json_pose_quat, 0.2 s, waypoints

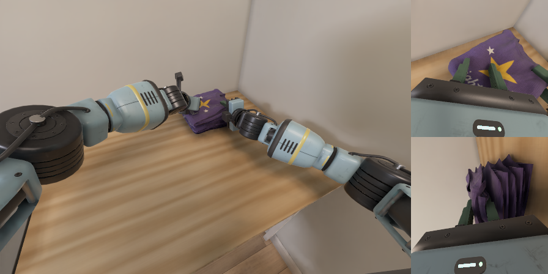R 763 -142 84, 93 25 -27, -26 -8 -96, 26. L 804 -16 84, 77 -31 -55, -37 -93 0, 44. Base. Head -6 45. Camera 209 -8 470, 70 -7 -71, -10 -99 0
{"right": {"position": [0.763, -0.142, 0.084], "rotation": [0.477, -0.637, 0.480, -0.369], "gripper": 0.026}, "left": {"position": [0.804, -0.016, 0.084], "rotation": [0.088, 0.865, -0.167, 0.464], "gripper": 0.044}, "base": [0.000, 0.000, 0.000], "head": [-0.105, 0.787]}

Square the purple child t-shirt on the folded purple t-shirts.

{"right": {"position": [0.760, -0.143, 0.085], "rotation": [0.474, -0.633, 0.485, -0.373]}, "left": {"rotation": [0.088, 0.866, -0.168, 0.464]}}
